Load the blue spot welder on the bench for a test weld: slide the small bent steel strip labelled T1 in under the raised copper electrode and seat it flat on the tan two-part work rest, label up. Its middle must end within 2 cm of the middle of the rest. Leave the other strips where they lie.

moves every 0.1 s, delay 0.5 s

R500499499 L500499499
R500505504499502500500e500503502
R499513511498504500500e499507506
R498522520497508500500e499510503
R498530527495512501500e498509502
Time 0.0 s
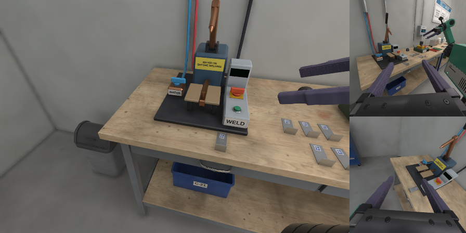C539 R548537316444550566569484570080e600570247 L434548286582507556557487419080e404595206

R498534529494515501500e499507501
R498534527493517501500e500498499
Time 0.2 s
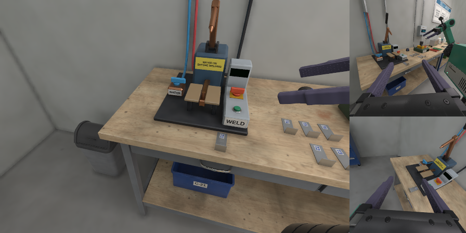C539 R548537316444550566570484570080e600570247 L434548286582507556557487419080e404595206

R498532524493518500500e503492499
R498531521493518500500
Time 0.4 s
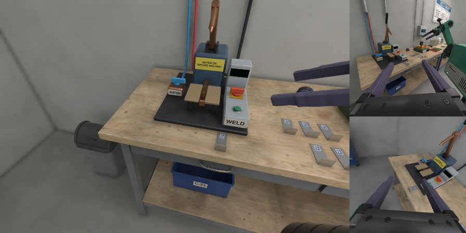C539 R548541319447551568572486568080e600572249 L434548286582507556557487419080e404595206

R498531520493518501500
R498530519493518501500
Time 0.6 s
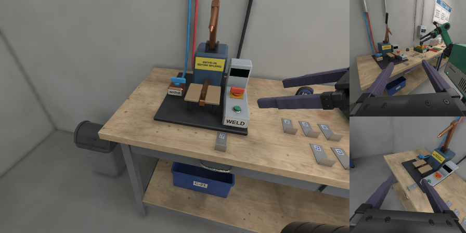C539 R547548326453554570579489561080e600574249 L434548286582507556557487419080e404595206

R498531517493518501500
R497531516493518501500
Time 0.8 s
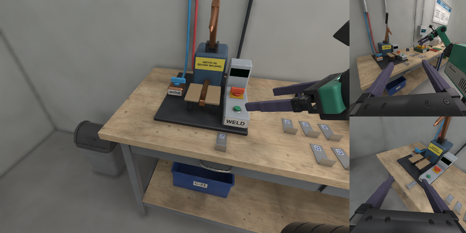C539 R547555332462557573586493550080e600574249 L434548286582507556557487419080e404595205

R497532515493517501500
R497533514493517500500
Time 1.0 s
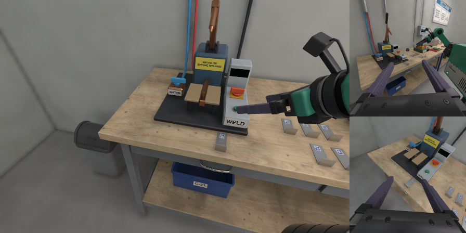C539 R546562337472561574592495539080e600570249 L434548286582507556557487419080e404595206

R496535512493518500500
R495538511493518501500
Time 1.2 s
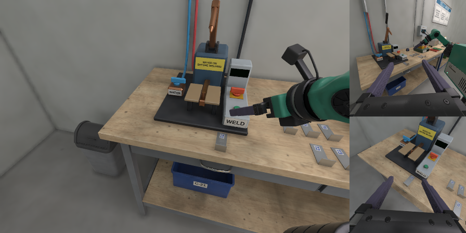C539 R546569341481565573596498527080e601566252 L434548286582507557557487419080e404595206

R495542509493517501500
R494546508493517500500
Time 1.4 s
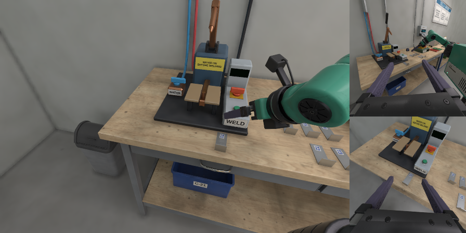C539 R545576345490569572599500514080e602561257 L434548286582507557557487419080e404595205

R494543505495514500500
R494535502497509501500
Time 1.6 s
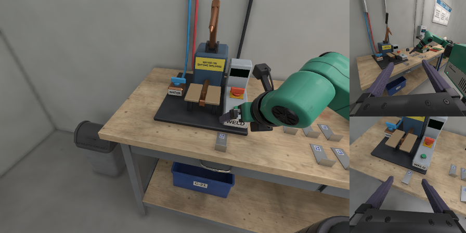C539 R544583348499573569600500501080e602558264 L434548286582507557557487419080e404595205

R497522499498505501500
R499509498
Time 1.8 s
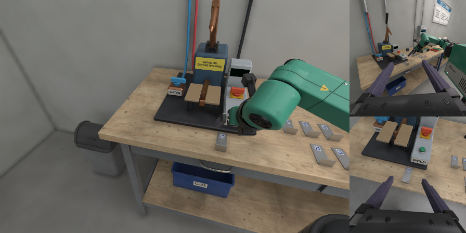C539 R543592350507577564599501488080e600555272 L434548286582507557557487419080e404595205

hold
hold
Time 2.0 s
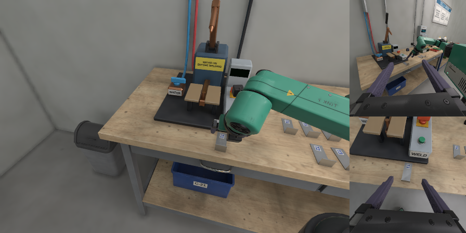C539 R541602352514580559597500476080e597555281 L434548286582507557557487419080e404595205

hold
hold
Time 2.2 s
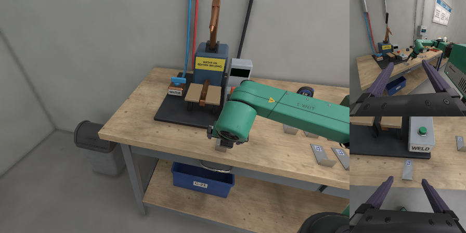C539 R540609352517581556596500471080e595555286 L434548286582507556557487419080e404595205

hold
R501498498
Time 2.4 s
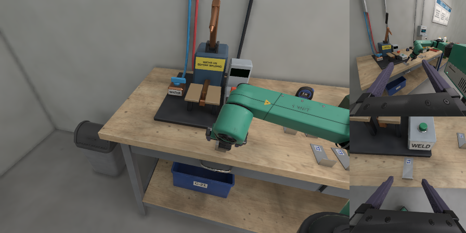C539 R540611352517581556595500470080e594555287 L434548286582507556557487419080e404595205

hold
hold
hold
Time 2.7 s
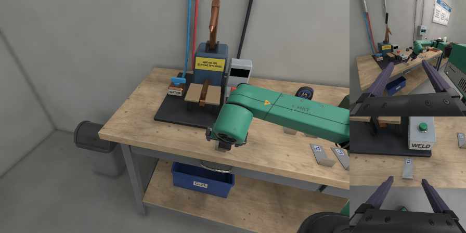C539 R540611353517581556595500470080e594555287 L434548286582507556557487419080e404595205

R501508503
R502518507500500499500
R503524510
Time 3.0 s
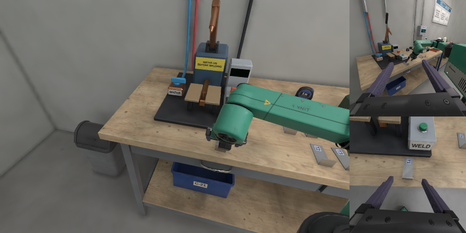C539 R540611352517581556595500470080e595555287 L434548286582507556557487419080e404595205

R503525510
R503520508
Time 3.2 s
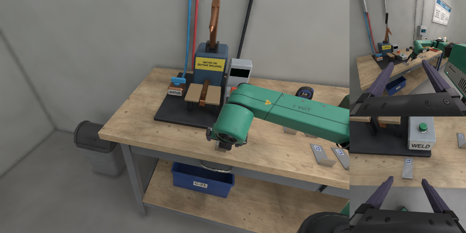C539 R540610352517581556595500470080e595555287 L434548286582507556557487419080e404595205

R502514506500500500460
R501507502501500500460
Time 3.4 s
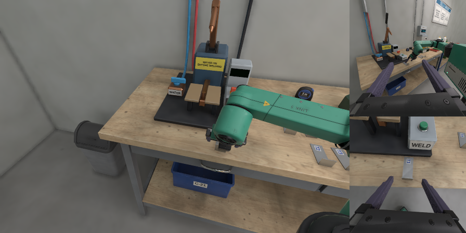C539 R541613354518581556595500470080e594555288 L434548286582507556557487419080e404595205

R500502500501500501460
R501500499500500500460
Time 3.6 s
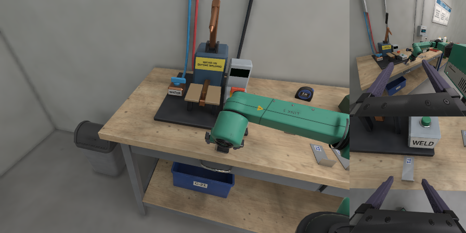C539 R541619356518581555595499470080e593556289 L434548286582507556557487419080e404595205

R501500499500500500490
R500500499500500500490
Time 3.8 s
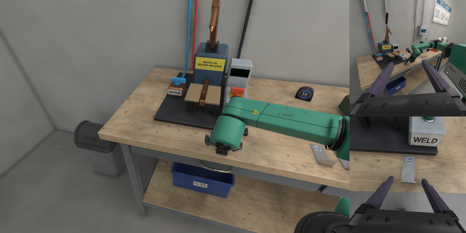C539 R542623358518581555595499470080e593557290 L434548286582507556557487419080e404595205

R500500499500500500490
hold
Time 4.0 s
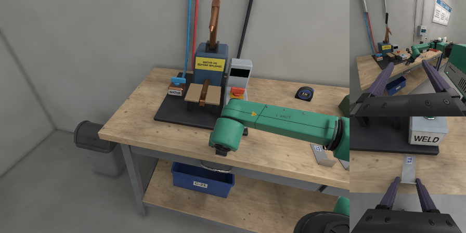C539 R542624358518581556595499470040e592557291 L434548286582507556557487419080e404595205

hold
hold
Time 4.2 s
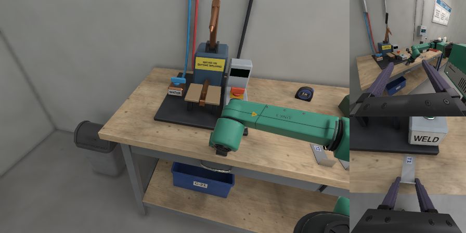C539 R542624359518581556595500470039e592557291 L434548286582507556557487419080e404595205

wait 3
R500491499
R500480499
R499468499
R497460500500499500500
R493456502
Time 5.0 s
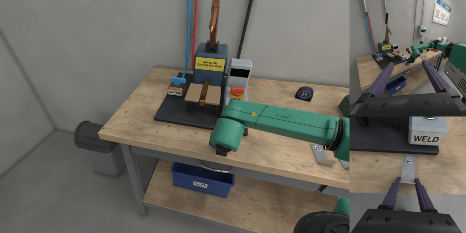C539 R542624359518581556595500470039e592557291 L434548286582507556557487419080e404595205

R488454504500499500500
R481456508500498500500 L500500499
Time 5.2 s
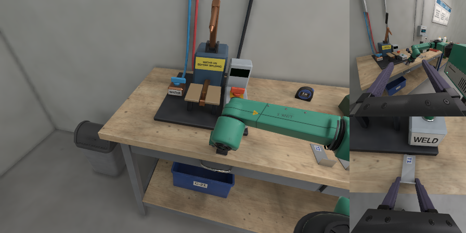C539 R542622358518581556595500470039e592557291 L434548286582507556557487419080e404595205

R475461510501498500500
R469469512501498500500
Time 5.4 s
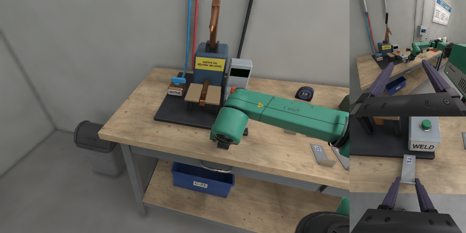C539 R541615358518581556595500470039e593556289 L434548286582507556557487419080e404595205

R466477513e470495529
R469485512501499500500e472493524
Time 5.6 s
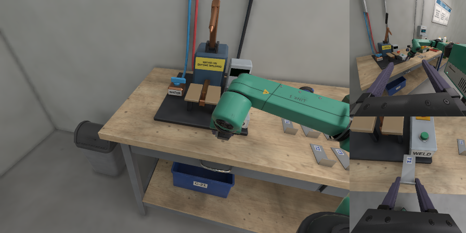C539 R539605359517581556596500471039e593555290 L434548286582507556557487419080e404595205

R475492509501499500500
R487496504
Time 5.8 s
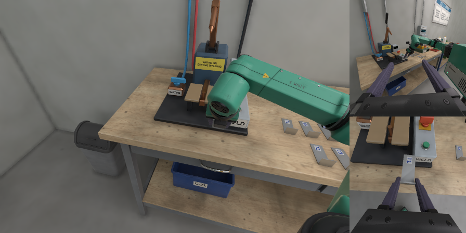C539 R535596361516582555596500473039e590555294 L434548286582507556557487419080e404595205

R497498500
hold
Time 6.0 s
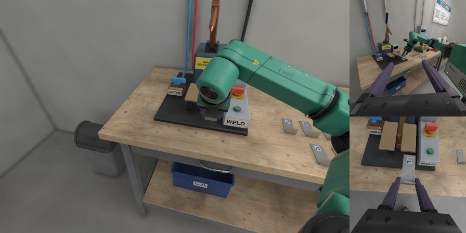C539 R528590364515582555597500474039e585555300 L434548286582507556557487419080e404595205

hold
hold
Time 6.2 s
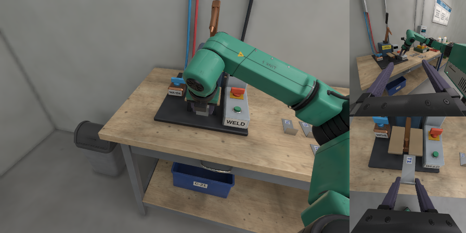C539 R521588367515582556597499474039e579554305 L435548286582507556557487419080e405595205

hold
R503500510
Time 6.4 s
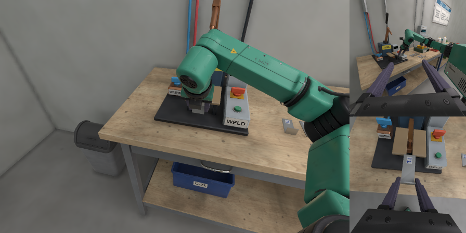C539 R519587367515582556597499475039e576553308 L435548286582507556557487419080e405595205

R506500521
R509501533501499500500
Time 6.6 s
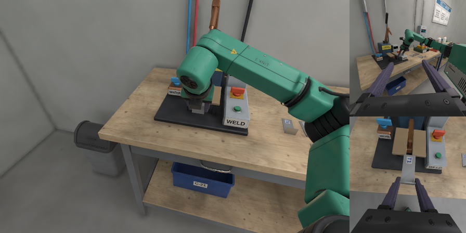C539 R519587367515581556597500475039e576553308 L435548286582507556557487419080e404595205

R511502541
R512502542502499500500
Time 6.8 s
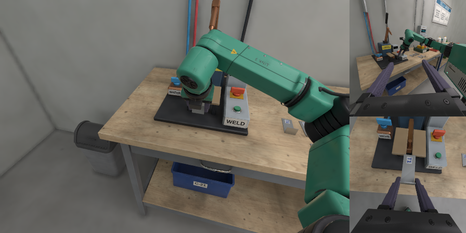C539 R519587367515581556597500475039e576553308 L435548286582507556557487419080e404595205

R512501539
R510501535
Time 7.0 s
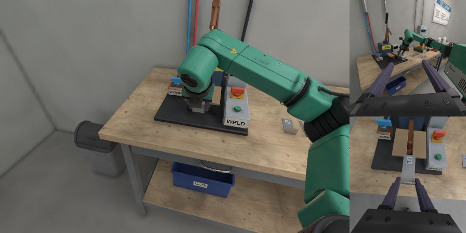C539 R520587371515582556597499475039e576553308 L435548286582507556557487419080e405595205

R508502530
R506506522
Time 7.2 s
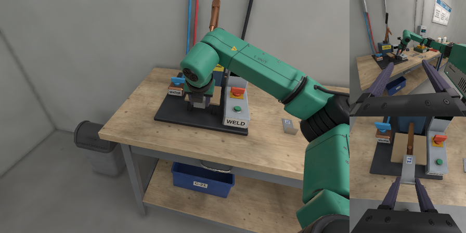C539 R522588379515582556597499475039e575554309 L435548286582507556557487419080e404595205

R504509515
R503509508
